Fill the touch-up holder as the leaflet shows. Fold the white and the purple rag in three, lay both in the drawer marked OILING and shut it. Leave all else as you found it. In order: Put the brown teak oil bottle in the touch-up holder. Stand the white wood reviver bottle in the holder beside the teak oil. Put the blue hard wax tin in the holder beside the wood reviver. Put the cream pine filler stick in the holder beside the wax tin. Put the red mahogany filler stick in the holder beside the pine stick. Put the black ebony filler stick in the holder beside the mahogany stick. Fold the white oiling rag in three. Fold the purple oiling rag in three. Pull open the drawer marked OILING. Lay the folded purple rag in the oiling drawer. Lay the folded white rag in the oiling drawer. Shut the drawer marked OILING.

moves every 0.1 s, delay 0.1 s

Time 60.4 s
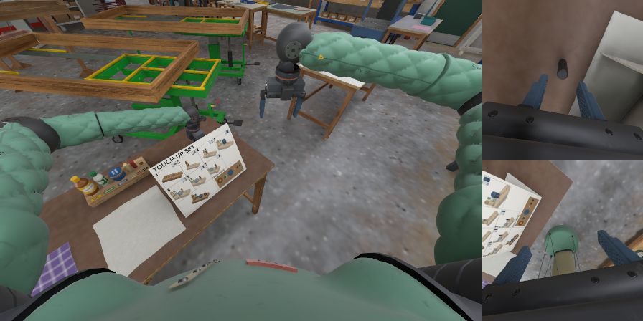C552 R533594372500600500600500505110e653555335 L438677413500600500573500432048e351581329 E497552

hold
L500507500
L501517500
L501523500
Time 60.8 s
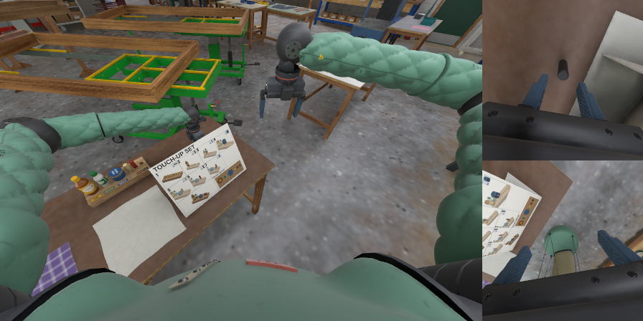C552 R534594372500600500600500505110e653555335 L438679413500600500573500432048e351582330 E497552

L501524500e513513507
L499523499
L499520499
L500510499
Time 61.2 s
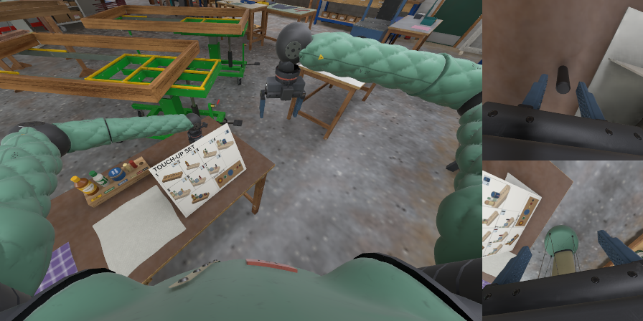C552 R533594372500600500600500505110e653555335 L438689413500600499573500432048e354586330 E497552

L500502499
hold
L500499499500500500469
hold
hold
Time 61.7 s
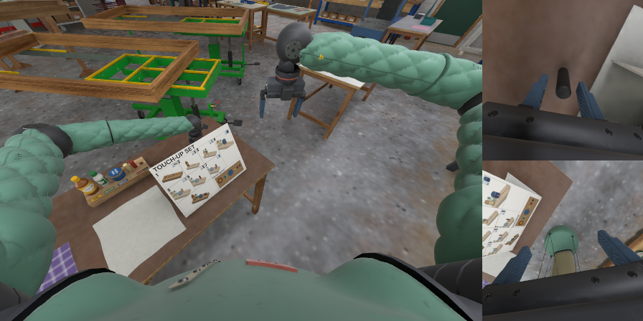C552 R534594372500600500600500505110e653555335 L439691413500600500573500432048e355588330 E497552

hold
L500498498
hold
L499492499501500500495
L498482499
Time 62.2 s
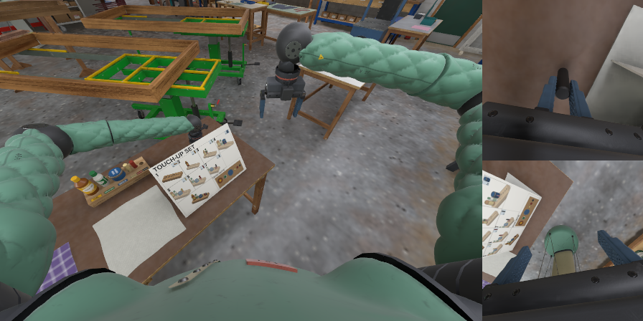C552 R534594372500600500600500505110e653555335 L439691413500600499573500432021e355588330 E497552

L486477496
L466481491e482490487
L448487487e473490478
L443490485e472490475
